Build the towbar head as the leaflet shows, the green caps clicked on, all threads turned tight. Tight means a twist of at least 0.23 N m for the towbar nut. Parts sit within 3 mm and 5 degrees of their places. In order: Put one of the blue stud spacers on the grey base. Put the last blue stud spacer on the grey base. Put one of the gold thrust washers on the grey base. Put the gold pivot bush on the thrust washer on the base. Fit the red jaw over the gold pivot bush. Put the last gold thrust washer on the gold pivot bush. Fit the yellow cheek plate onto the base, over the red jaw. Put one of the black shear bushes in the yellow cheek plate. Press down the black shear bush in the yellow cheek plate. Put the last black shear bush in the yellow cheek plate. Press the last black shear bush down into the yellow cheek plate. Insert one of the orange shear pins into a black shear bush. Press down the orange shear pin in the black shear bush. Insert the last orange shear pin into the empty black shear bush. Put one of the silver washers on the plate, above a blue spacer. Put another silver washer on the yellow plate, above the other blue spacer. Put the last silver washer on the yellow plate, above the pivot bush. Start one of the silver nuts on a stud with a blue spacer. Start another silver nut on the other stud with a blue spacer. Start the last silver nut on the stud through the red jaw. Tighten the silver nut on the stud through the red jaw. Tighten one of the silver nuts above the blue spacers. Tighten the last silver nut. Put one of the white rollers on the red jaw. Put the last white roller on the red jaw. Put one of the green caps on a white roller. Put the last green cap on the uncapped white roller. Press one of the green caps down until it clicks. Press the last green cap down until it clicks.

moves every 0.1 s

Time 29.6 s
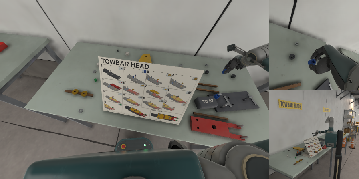C560 R646615352500600501562499578014t516531624i525560625m506560625r490540559l479540554e629554252 E497559

R479492447499498500500r500501497l500500498
R479491447499498500500l500501498e501494450
R479491448499498501500e497496449
R480492448500498501500r500501499e494497449
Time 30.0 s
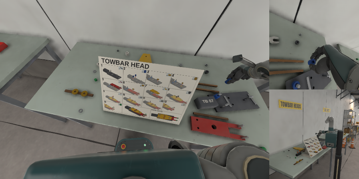C560 R638611331500600500560499580014t516531624i525561626m507560626r490541557l479541551e630551230 E497559

R480492448
R479492448499498501500
R479493448r499502499l500501499
R481496451499498500500
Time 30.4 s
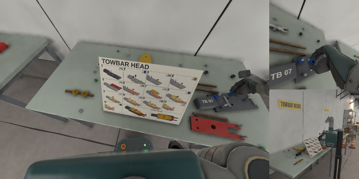C560 R630609309500600500558500581014t516531624i525561626m507560626r490543556l478541551e625549209 E497559

R485505463e483497463
R490513478500499501500
R496512491t500521493i497489496m499488494
hold
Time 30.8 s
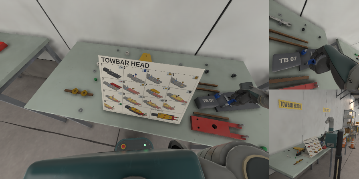C560 R627611301500600500557500582014t516531624i524561626m506560625r490543556l478542550e619547199 E497559

hold
hold
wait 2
R499500501
R499501502
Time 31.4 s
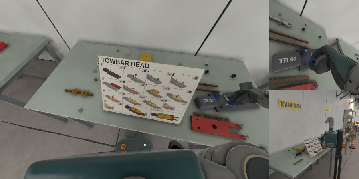C560 R627611301500600500557500582014t516531624i524560626m506560625r490543556l478542550e620547199 E497559

hold
hold
hold
R499501500501500498500
